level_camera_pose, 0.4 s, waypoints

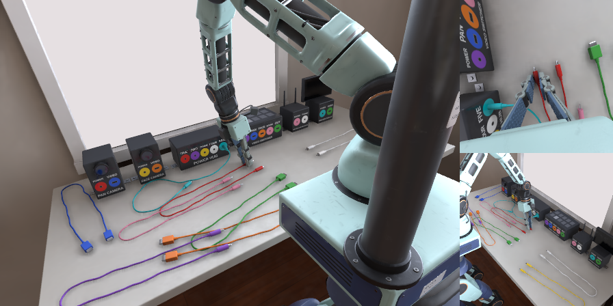R 10 500 812, 22 97 14, 58 -1 -82, 15. Base. Camera 1303, -5 50 87, 100 10 0
R503625453522597514558499418015 B500500500

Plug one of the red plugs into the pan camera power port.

R503625453522597514558499418000
